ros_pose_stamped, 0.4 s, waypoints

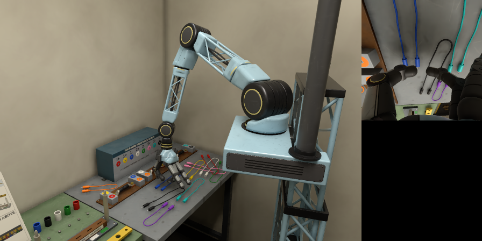R 514 -204 52, -3 16 -99, -95 30 8, 19, tips 0 -22 158, 30 123 158, 0 20 160, -30 123 158. Base. Camera 78 1042 832, 26 -91 -32, -96 -28 1
pose: {position: {x: 0.5138, y: -0.2041, z: 0.0520}, orientation: {x: -0.586, y: 0.806, z: 0.073, w: 0.036}}
gripper: {position: 0.0189}
thumb: {thumb_x: 0.0000, thumb_y: -0.0224, thumb_z: 0.1577}
index: {index_x: 0.0303, index_y: 0.1232, index_z: 0.1584}
middle: {middle_x: 0.0000, middle_y: 0.0198, middle_z: 0.1600}
ring: {ring_x: -0.0303, ring_y: 0.1232, ring_z: 0.1584}
base: {forward: 0.0000, left: 0.0000, turn_left: 0.000}

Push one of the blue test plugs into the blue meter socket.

pose: {position: {x: 0.5193, y: -0.2187, z: 0.0223}, orientation: {x: -0.534, y: 0.842, z: 0.071, w: 0.040}}
gripper: {position: 0.0193}
thumb: {thumb_x: 0.0000, thumb_y: -0.0227, thumb_z: 0.1580}
index: {index_x: 0.0303, index_y: 0.1251, index_z: 0.1570}
middle: {middle_x: 0.0000, middle_y: 0.0205, middle_z: 0.1598}
ring: {ring_x: -0.0303, ring_y: 0.1251, ring_z: 0.1570}
base: {forward: 0.0000, left: 0.0000, turn_left: -0.001}
